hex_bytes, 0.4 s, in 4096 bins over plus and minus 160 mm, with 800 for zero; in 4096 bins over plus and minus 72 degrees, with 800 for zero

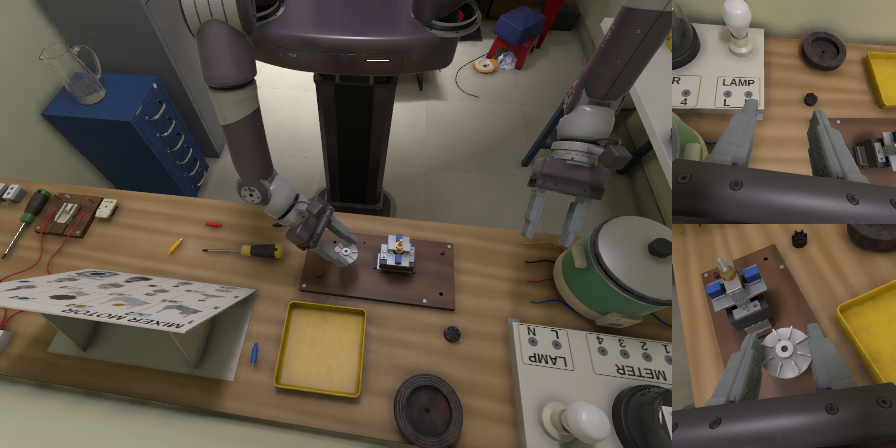R -4 625 297, 70 64 -31, -40 -1 -92, 45. L 339 512 265, -23 63 -74, -95 0 30, 50. Base. Camera 738, -3 87 50, 100 4 0

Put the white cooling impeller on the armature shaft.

C965F49758618197B7A0580080080080080080078C800800800
